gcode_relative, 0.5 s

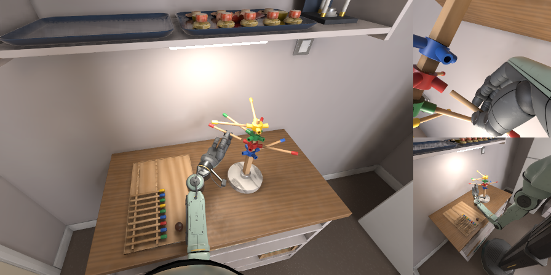R 687 -224 270, 45 -51 73, 67 -35 -65, 5, tips 19 41 148, 30 66 149, 9 65 150, -13 51 67. Base. Head -11 43. Camera 111 -16 821, 72 -14 -68, -19 -98 0

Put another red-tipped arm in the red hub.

G91 G1 X-9.4 Y-9.3 Z-0.8 A-0.5 B0.1 C0.0 S0.0
